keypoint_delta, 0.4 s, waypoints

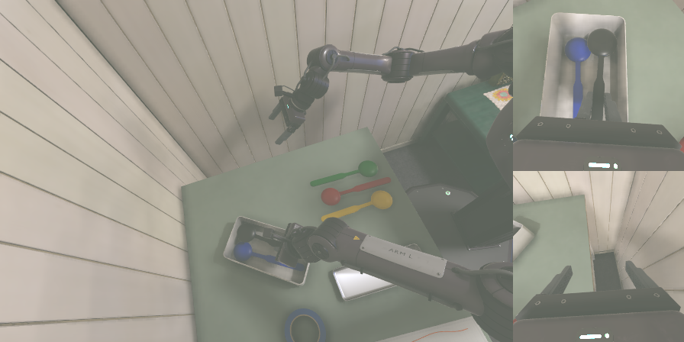R -87 748 556, -66 74 -12, -18 0 98, 100. L -99 830 174, -45 87 19, 40 0 92, 21. Camera 879, -18 87 46, 98 20 0

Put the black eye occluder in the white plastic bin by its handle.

R501500501498499500500500500 L500520500504499512494499490
